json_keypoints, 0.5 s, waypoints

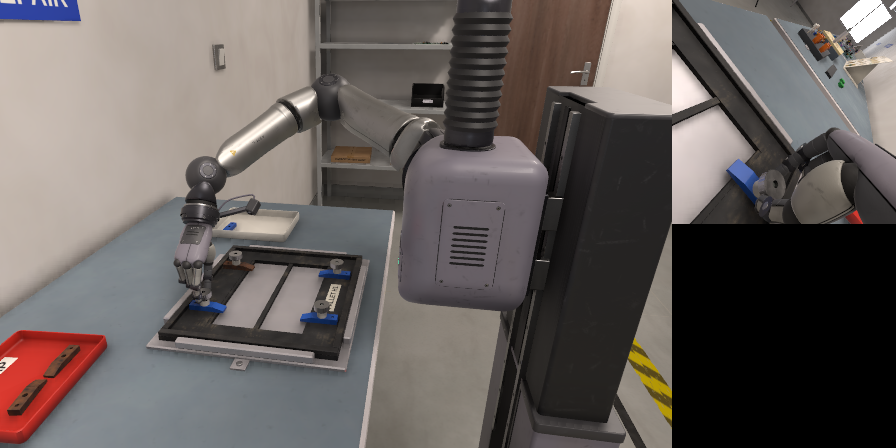R 457 -35 43, 0 0 -100, -4 100 0, 14, tips 13 22 104, 12 58 106, 6 37 53, -9 36 47. Base. Camera 124 589 458, 15 -91 -40, -99 -16 0
{"arm": {"points": [457.5, -34.8, 163.4, 458.1, -51.4, 43.4, 456.7, -17.9, 43.4], "thumb": [12.6, 21.6, 104.1], "index": [12.1, 58.1, 105.6], "middle": [5.7, 37.4, 52.7], "ring": [-8.8, 35.9, 47.2]}, "base": [0.0, 0.0, 0.000]}

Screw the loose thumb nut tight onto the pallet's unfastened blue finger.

{"arm": {"points": [456.8, -34.2, 162.8, 472.7, -46.2, 42.8, 441.1, -22.5, 42.8], "thumb": [12.4, 17.4, 104.1], "index": [13.1, 62.1, 105.6], "middle": [5.7, 37.1, 59.1], "ring": [-8.8, 34.0, 54.1]}, "base": [-0.3, -0.3, 0.000]}
